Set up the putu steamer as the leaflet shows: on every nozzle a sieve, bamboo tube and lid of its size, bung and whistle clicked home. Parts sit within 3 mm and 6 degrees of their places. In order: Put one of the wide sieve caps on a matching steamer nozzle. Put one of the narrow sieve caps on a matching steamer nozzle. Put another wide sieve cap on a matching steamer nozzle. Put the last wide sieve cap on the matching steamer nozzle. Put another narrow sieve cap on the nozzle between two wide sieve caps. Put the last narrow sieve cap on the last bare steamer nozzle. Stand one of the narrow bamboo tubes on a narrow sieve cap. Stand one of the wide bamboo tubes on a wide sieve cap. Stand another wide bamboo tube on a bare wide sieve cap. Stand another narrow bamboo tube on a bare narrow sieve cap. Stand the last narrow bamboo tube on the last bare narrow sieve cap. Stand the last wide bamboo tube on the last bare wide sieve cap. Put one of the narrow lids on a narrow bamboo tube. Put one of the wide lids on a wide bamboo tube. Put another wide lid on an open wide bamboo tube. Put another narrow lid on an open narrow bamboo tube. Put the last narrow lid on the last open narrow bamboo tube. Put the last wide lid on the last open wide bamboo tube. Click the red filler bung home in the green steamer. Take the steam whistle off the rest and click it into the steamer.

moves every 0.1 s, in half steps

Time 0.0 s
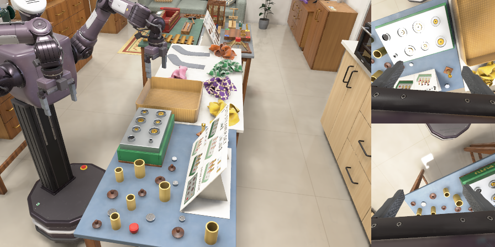C535 R393645481500600500550500586110e317577470 L475642554500600500550500587110e418578605

R499498501 L497500503
B503499500
L499498501 B509498500
B518496500
B527493500
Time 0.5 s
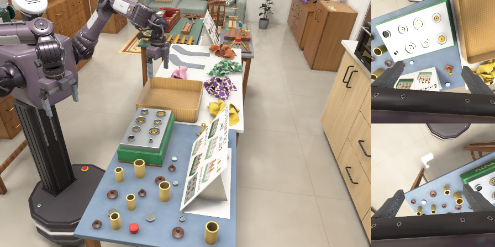C535 R396645478500600500550500586110e320577468 L479642551500600500550500587110e421578602

B535491500
B541490500
R497500500 B545489500
B546489500
B546489500
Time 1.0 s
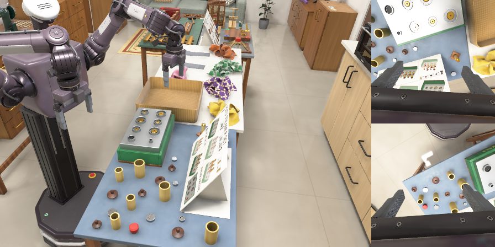C535 R414645460500600500550500586110e337577451 L497642533500600500550500587110e438578586

B545489499
B541490499
B535492500
B528493500
B520495500
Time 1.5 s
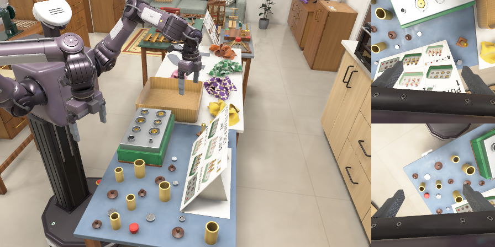C535 R429645446500600500550500586110e352577436 L512642518500600500550500586110e454578571

B511497500
hold
hold
hold
hold
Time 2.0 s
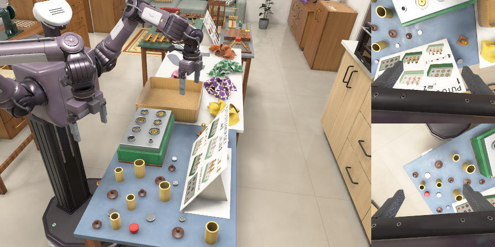C535 R429645446500600500550500586110e354577435 L512642518500600500550500586110e456578569

hold
hold
hold
hold
hold
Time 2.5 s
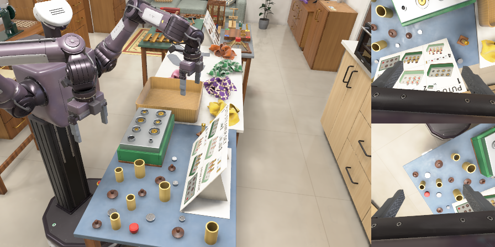C535 R430645445500600500550500586110e354577434 L512642518500600500550500586110e456578569

hold
L503514516499504499460
L508532530497508497460e513506539
L514548549497512497460e516512561
L519562561496516496500e522520574
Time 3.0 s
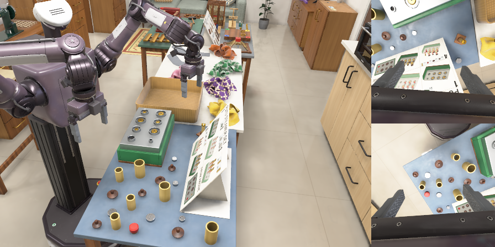C535 R430645445500600500550500586110e354577434 L515650525502600499556500583099e458579578

L520570565495518494460
L523572565495518494460
L526572560495518494469
L529576554495518494500e528552558
L534578547495518494500e536568553
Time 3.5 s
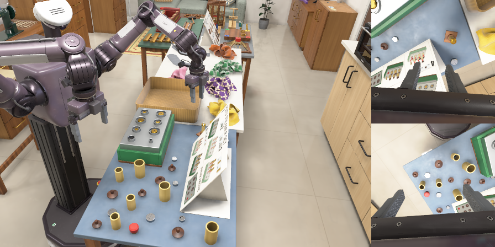C535 R430645445500600500550500586110e354577434 L523671541506600493570501571046e464589598

L538580543495518494500e538576543
L545580535495518494500e536576532
L549580526495518494500e536576516
L553578512495518494500e536570498
L558576499495518494500e536570484
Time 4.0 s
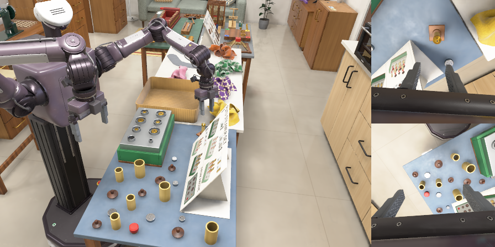C535 R430645445500600500550500586110e354577434 L537694548509599486582501558046e474610606

L560574487495520494500e537566467
L562572480493518495500e536560453
L563570474493518495500e532556442
L561568473493518495500
L554562474493516495500
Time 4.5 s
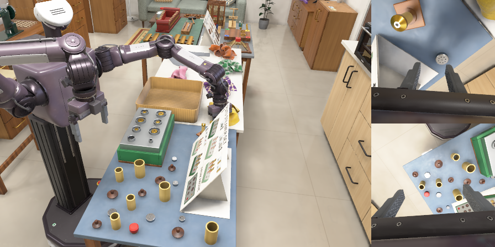C535 R430645445500600500550500586110e354577435 L555714543509597479590501543046e482626593

L544552477493514495500
L531538484496510496500
L516524488497506497500
L505510493
L500500497
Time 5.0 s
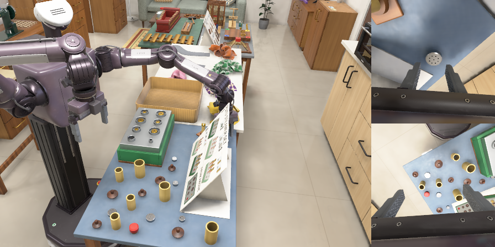C535 R430645445500600500550500586110e354577435 L562723540509597476593500537046e485634582

hold
hold
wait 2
L494496500
L492496499
hold
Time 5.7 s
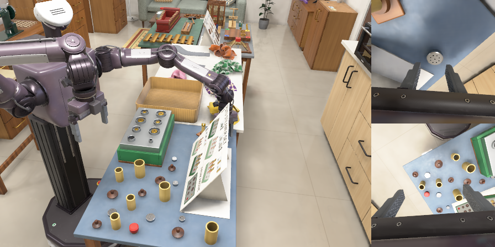C535 R430645445500600500550500586110e354577435 L561723540509597476593500537046e485633583

hold
hold
L500510500
L503522503
L500524503
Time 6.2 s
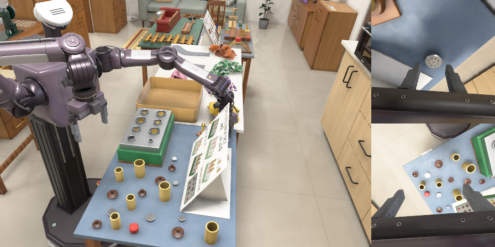C535 R430645445500600500550500586110e354577435 L562726540509597476593500537046e485635581

L499518501
L494512500
L494504500
L497500500
hold
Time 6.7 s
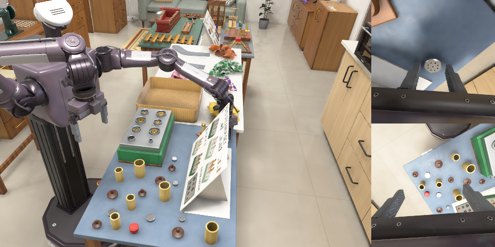C535 R430645445500600500550500586110e354577435 L562728540510597476593500537046e485637581

hold
L496498501500500500485
hold
hold
hold
hold
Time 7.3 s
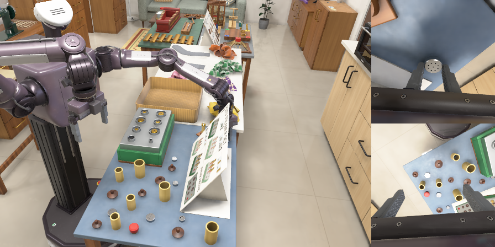C535 R430645445500600500550500586110e354577435 L562729540509597476593500537033e485637580

hold
L494494500
L494476500500502500497
L491454502500504500500
L477430501500510500500
L460416503500514500500
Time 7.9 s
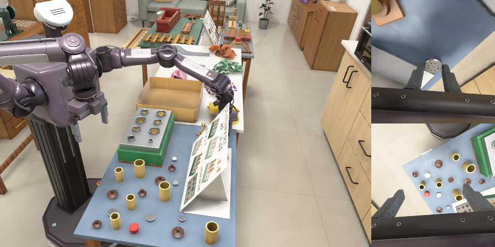C535 R430645445500600500550500586110e354577435 L560720540508597475594500533033e485632585

L437420505500514500500
L419434508500514500500e475454575
L406450508500514500500
L397462508501514501500
L395472505501516501500
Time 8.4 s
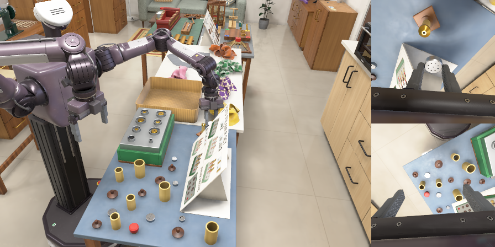C535 R430645445500600500550500586110e354577435 L538703542506597475598499520033e477621607

L395476499500516500500
L394476492500516500500
L395476486500516503500
L395476481500514503500e481496524
L397476474501514501500
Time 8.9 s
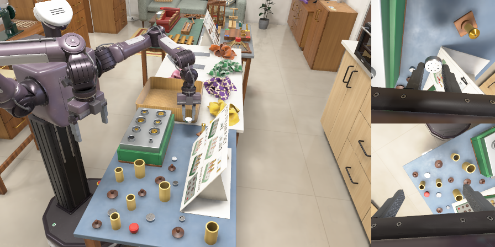C535 R430645445500600500550500586110e354577435 L510697540502596474600499506033e469622621

L400478465501516501500
L402478461500516503500
L402480456499514501500
L404484454500514500500
L413492459501514501500e514478474
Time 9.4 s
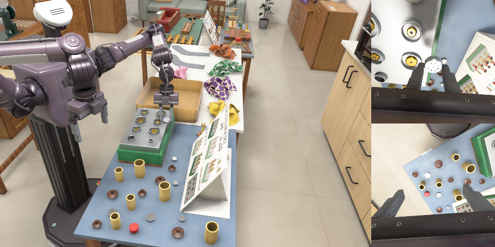C535 R430645445500600500550500586110e354577435 L484692529499597474600499492033e469620619

L427502466500512503500e513480472
L450514477499508501500
L474520488500506500500
L489512496
L494504500
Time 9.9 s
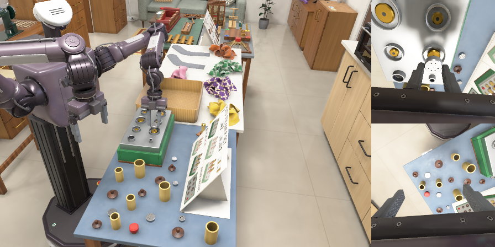C535 R430645445500600500550500586110e354577435 L472694524497597475599500485033e472618615

L497500500
hold
hold
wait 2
L501500501
hold
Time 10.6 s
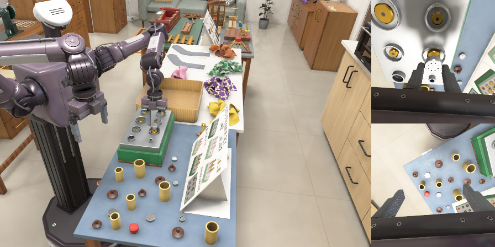C535 R430645445500600500550500586110e354577435 L473695524496597475599500485033e472618615

L499498501
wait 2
L497510500
L497522497
L497522497
L497516500
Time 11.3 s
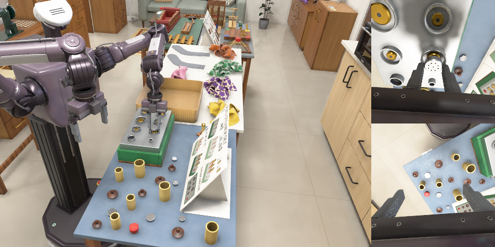C535 R430645445500600500550500586110e354577435 L473698523496597475599500485033e473619614

L499512501
L499508501
L497504500
L497502500
hold
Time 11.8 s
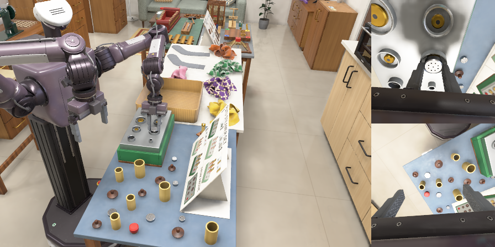C535 R430645445500600500550500586110e354577435 L473701524496597475599500485033e473620614

hold
hold
L499500501500500500509
hold
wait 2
L497498500
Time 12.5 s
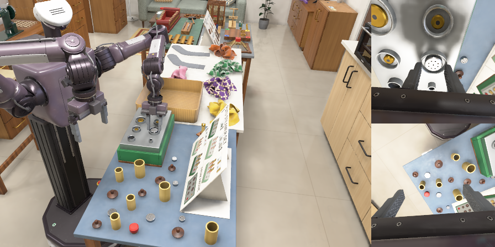C535 R430645445500600500550500586110e354577435 L473701524496597475599500485042e473620614

hold
L504492502500498500500
L515482508500494500500
L536476519500486500494
L564478534500476500500
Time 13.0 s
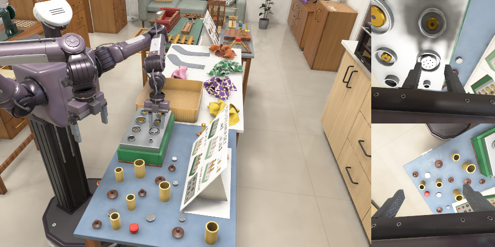C535 R430645445500600500550500586110e354577435 L477698526497597475600500490042e472620616

L587480544499468499500
L593484548500462500500e484504525
L592488547500462500500
L588490542501466499500
L571492536501472499500
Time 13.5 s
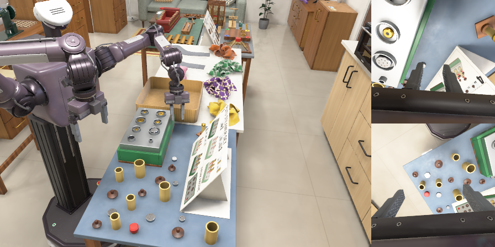C535 R430645445500600500550500586110e354577434 L502694538505597475597501523036e468622623

L552494526501480499500
L530496516501488499500
hold
L499496501
hold
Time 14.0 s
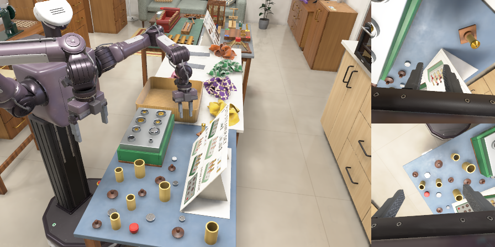C535 R430645445500600500550500586110e354577434 L510693542508597476595500533036e468623623

hold
hold
hold
R497492500 L497492500e502488496
R497480500e506482500 L497480500e500476497
R497468500e506468500 L497466500e501466499
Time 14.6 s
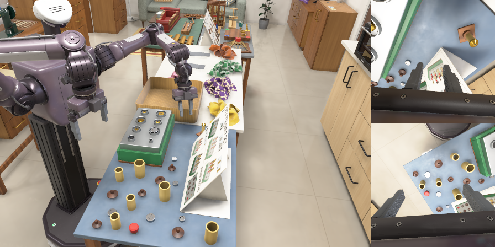C535 R430642445500600500550500586110e354575435 L510690542508597476595500533036e468620623

R497456500e504458502 L497454500e501460499
R496446498e504452507 L497446500e502454496
R496450498e505454506 L497448500e502454496
R496456501e504458502 L497454500e503458497
R497460500e506460500 L499458499e503458497
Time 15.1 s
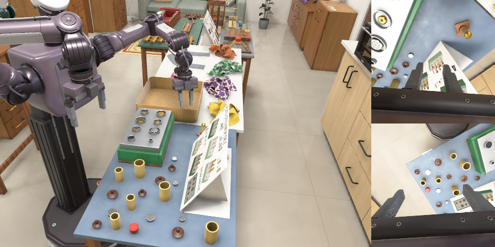C535 R430629445500600500550500586110e354563436 L510677542508597476595500533036e467609623

R497460500e506460500 L499460499e503458497
R497460500e506460500 L497460500e501460499
R497460500e506460500 L497458500e501460499
R497460500e504460499 L497460500e501460499
R497460500e504460499 L496460498e503458497
